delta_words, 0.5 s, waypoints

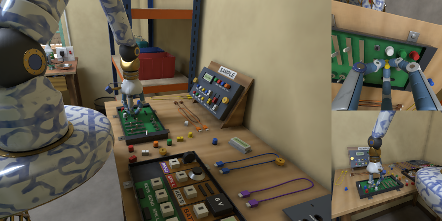R -130 392 795, 0 100 1, 1 -1 100, 10, tips 0 -12 146, 12 6 146, -12 6 146. Base. Camera 426, 1 43 90, 100 -1 0

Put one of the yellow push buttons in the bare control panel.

R right 1 open 5t500497500i502501500m499501500 B500500500
